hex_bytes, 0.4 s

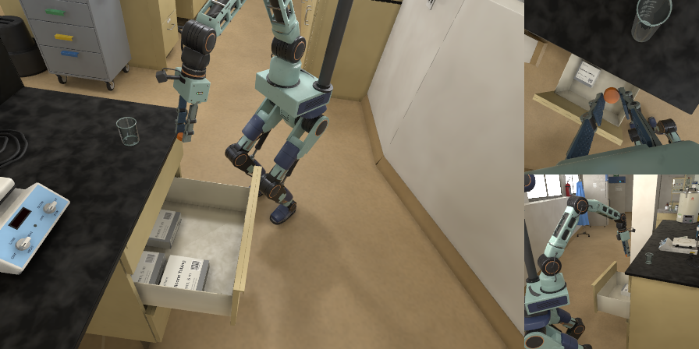R -177 603 753, -19 97 -14, -60 0 80, 34. Camera 1128, 7 71 70, 99 -10 0

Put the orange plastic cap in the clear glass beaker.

BA9A716207DD8AA841CC3
